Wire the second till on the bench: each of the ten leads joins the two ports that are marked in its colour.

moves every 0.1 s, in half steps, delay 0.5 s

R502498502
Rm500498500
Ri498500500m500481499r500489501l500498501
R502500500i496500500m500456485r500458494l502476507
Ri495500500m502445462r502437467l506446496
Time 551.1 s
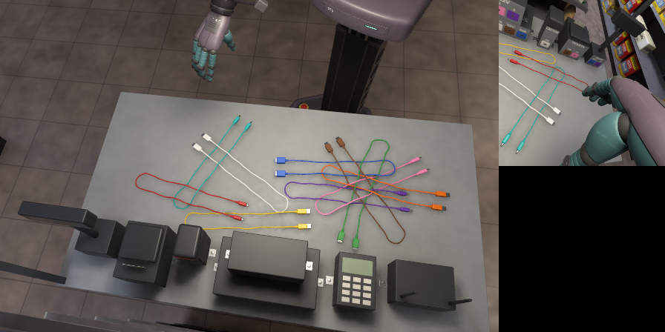C566 R469707419500600500444500417096t515488623i521606624m504606625r487607622l472604602e519582476

Rm502459456r503449447l507439468
Ri498500500m502482469r502476456l505461455
Rr501496479l501489465
Rm500499493l500501483
Rr500500498
Rr500501496l501500497 B502497505
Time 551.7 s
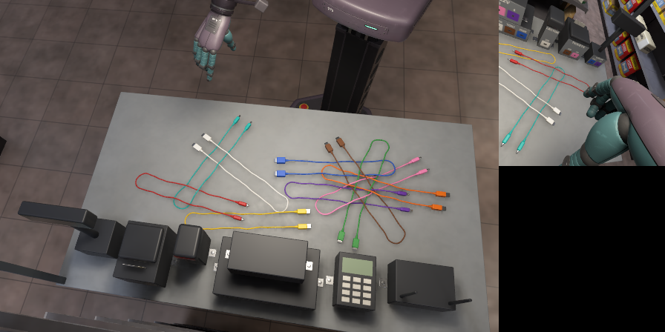C566 R469707419500600500443500417076t515488623i517605624m505553600r488551603l476563606e519582476

B506488517
Rr500500498 B512476532
Rr500500499 B518466547
B523458558
B526454566
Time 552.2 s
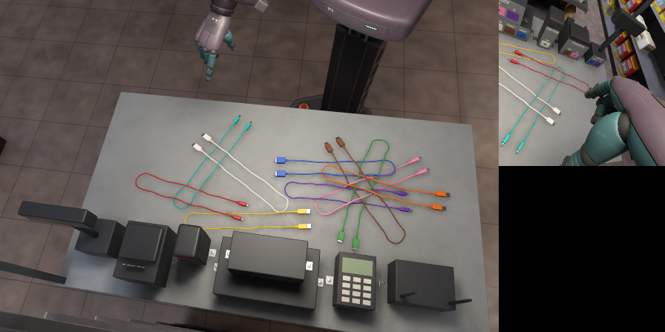C566 R469707419500600500444500417071t515488623i516605624m506544575r490539569l478539561e519582475

B527452569
B527453568
B525457562
B521463553
R504498501 B515472540
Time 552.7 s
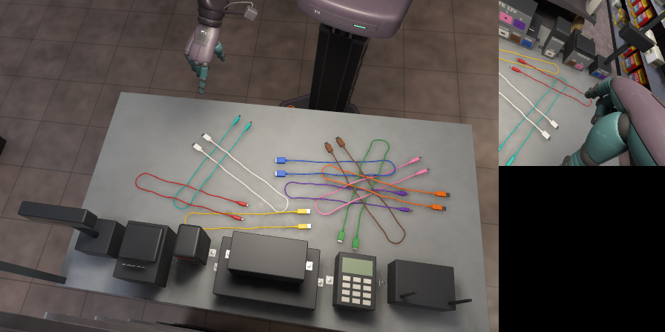C566 R461706405500600500457500409071t515488623i516605624m506543575r490540566l479539560e498582467

B509483525
B503494510
hold
hold
hold
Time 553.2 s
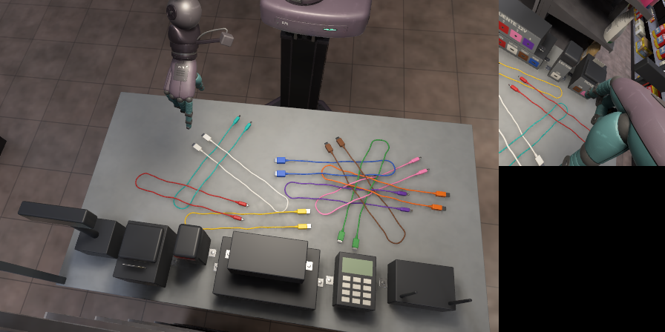C566 R452707381500600500480500402071t515488623i516605624m506543575r490540566l479539560e476582452

hold
hold
hold
hold
R515508505498500490500t500506502i500494502
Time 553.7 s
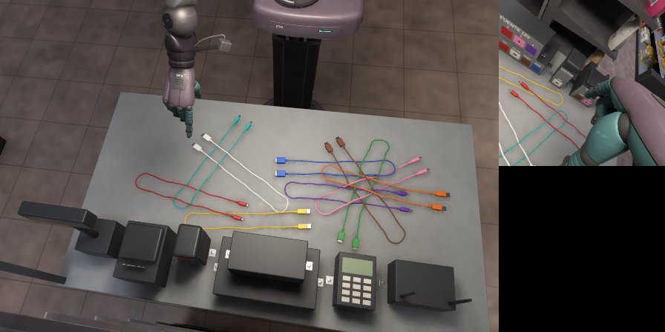C566 R453706379500600500482500402071t515488623i516605624m506543575r490540566l479539560e475582450

R532520507495500479500t500512501i500489501
R551534509492500465500i500488501
R564544513492500455500t500511500i500489500
R575552514491498447500t500504501i500495501m500500499
R581556515489498441500t501526499i501474499m500500497r500501498l500500498
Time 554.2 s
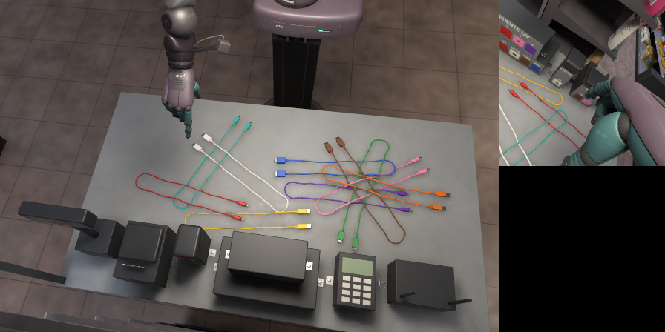C566 R452707378500600500483500402071t515488623i516605624m506543575r490540566l479539560e475582450

R583558517489500439500t500509500i500492500m500500499r500500499l500500499
R585558514489500439500t502529496i502474496m500500498r500500498l500500498
R583558515489500441500t499489500i499513500m500500502r500500501l500500501
R579554514489500447500t499488500i499513500
R566546512490500455500
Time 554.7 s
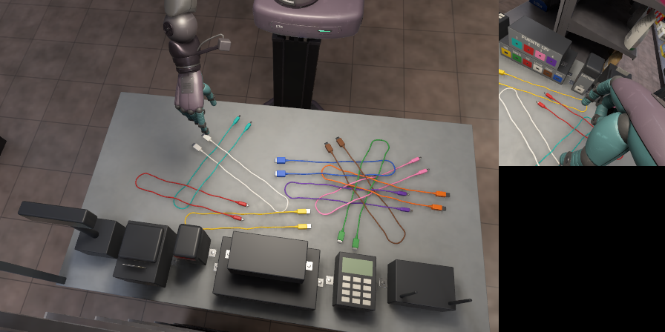C566 R466715380529595495483500401048t515503625i516589626m506543574r490540566l479539560e464590450

R553536509492500465500
R532522505495498479500
hold
R507502503
hold
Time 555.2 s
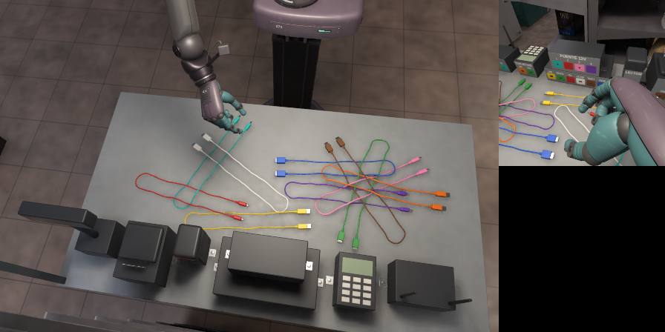C566 R484727383566574489483500401038t515510625i515584626m506543574r490540566l479539559e446612450

hold
hold
hold
hold
R502498502
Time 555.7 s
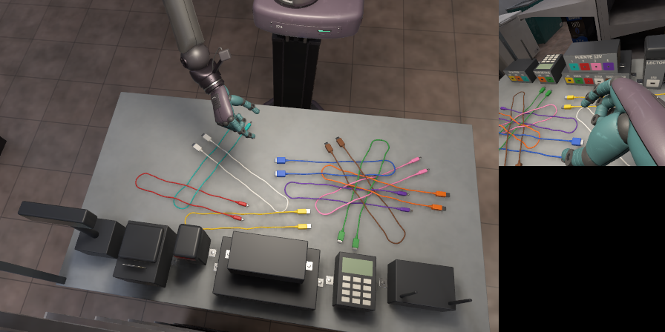C566 R490730384575564488484500401043t515507625i515587626m506543575r490540566l479539560e443618450

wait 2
R502502502
R502510502e503508493
R502526502e503522493
R502540502e503538495
R502554502e498554498
R502562502e494564499
R502560500e494562499
R500552500e498554500
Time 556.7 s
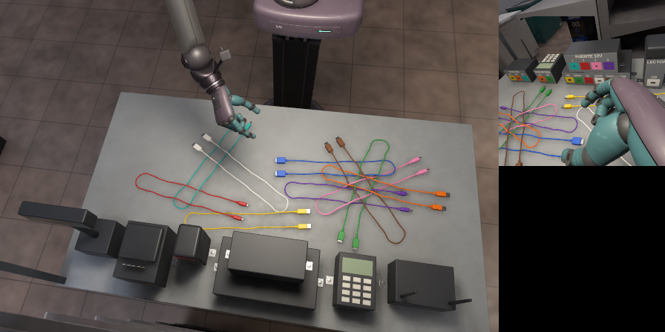C566 R490732384575565488484500401043t515507625i515587626m506543575r490540566l479539560e443620449

R500548502e500548500
R500546502e502546500
R502550502e500552500
R502552502e500552500
R502552502e500552500
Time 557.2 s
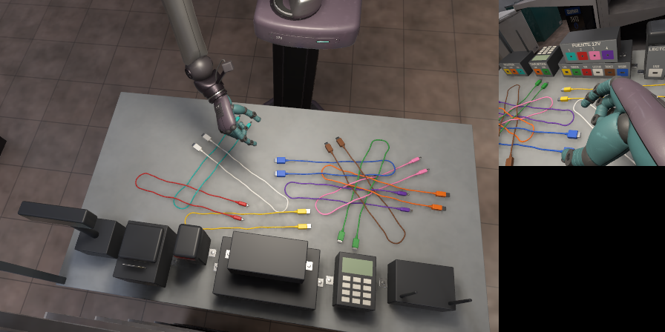C566 R490744384575564488484500401043t515507625i515587626m506543575r490540566l479539560e442632449

R502552502e500552500
R502550500e500550500
R502548500e500550502
R500548500e500548502
R500544502e504544501
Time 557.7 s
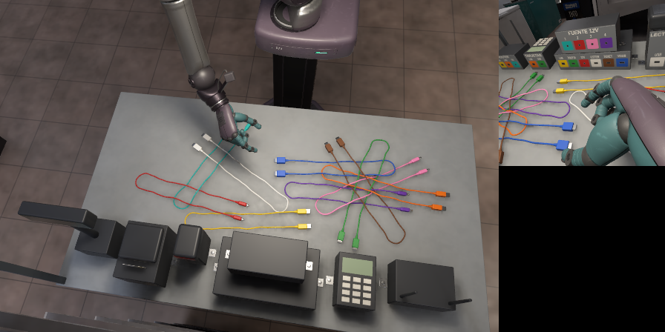C566 R490755384575565488484500401043t515507625i515587626m506543575r490540566l479539560e442643449

R500532502e506532501
R502518502
hold
hold
hold
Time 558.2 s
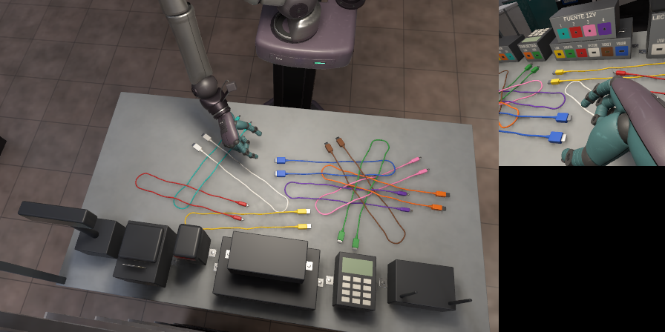C566 R490765384575565488484500401043t515507625i515587626m506543575r490540566l479539560e442654449

R510502479t500512500i500489500
R517504455500498502500
R527506427498494502500t500511500i500489500
R535506405499492504500t501509500i500489500
R541504389499492504500t500508500i500494500
R546502380497492507500t500502500i500494500
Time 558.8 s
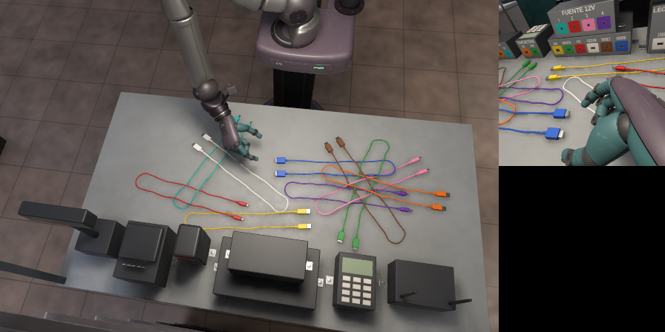C566 R490768384575564487484500401040t515509625i515585626m506543575r490540566l479539560e443656449

R547500377497492507500t500500499i500498500
R547500375497492507500t501507498i501489498m500500499r500500499l500500499e523522407
R547502375497492505500t500503500i499499500m501500500r500500501l501500500e530524401
R545506378497492505500t501508499i501492498m500500499r500500499l500500499e536528400
R541512387497494505500t499498501i499504501m500500501r500500501l500500501e539528406
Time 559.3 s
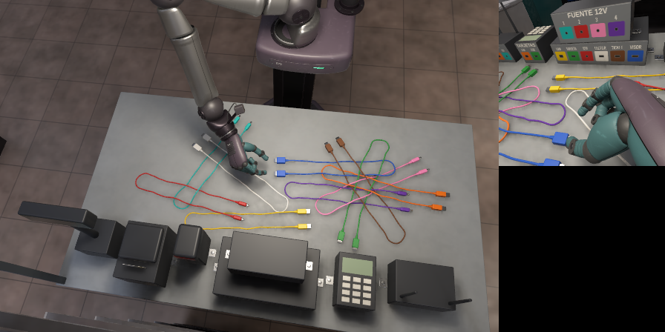C566 R498769364574566491489499401018t515524625i515570626m506543575r490540566l479539560e443661435

R538516400497494505500
R532518419497496505500i499505501
R524516440497496505500t500499500
R513510466498498502500m500500499
R505504485
